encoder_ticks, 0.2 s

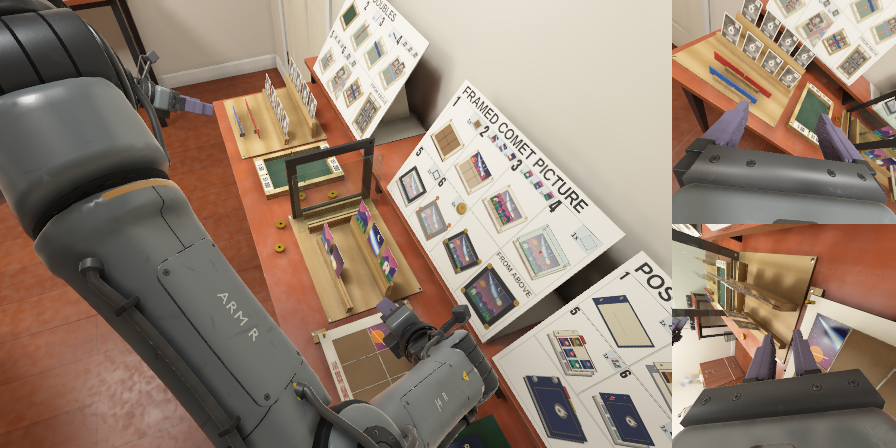R joints -9 62 -28 81 -37 27 -101, 344 -377 77, 33 69 -64, 13 -71 -69, 26. L joints -38 32 8 115 -19 -12 -128, 394 327 172, 80 -26 -53, -8 -94 34, 94. Torso joints 605. Base. Camera 19 -565 807, 43 45 -78, 71 -70 -1
1943,2758,1725,2973,1629,2356,896,26,1617,2417,2135,3359,1837,1908,597,94,605,0,0,2048

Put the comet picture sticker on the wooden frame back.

1917,2741,1717,2984,1709,2416,775,26,1618,2417,2134,3359,1838,1907,597,94,605,0,0,2048
